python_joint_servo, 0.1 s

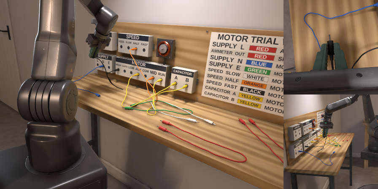R joints -52 27 80 33 55 -66, 365 462 1012, -13 56 -82, 97 23 0, 12. Torso joints 396. Base. Camera -32 -545 1187, 55 76 -34, 82 -57 5
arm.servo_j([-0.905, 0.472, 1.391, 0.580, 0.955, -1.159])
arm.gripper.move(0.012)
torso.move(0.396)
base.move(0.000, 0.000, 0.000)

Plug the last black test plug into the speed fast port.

arm.servo_j([-0.882, 0.444, 1.413, 0.532, 0.893, -1.017])
arm.gripper.move(0.000)
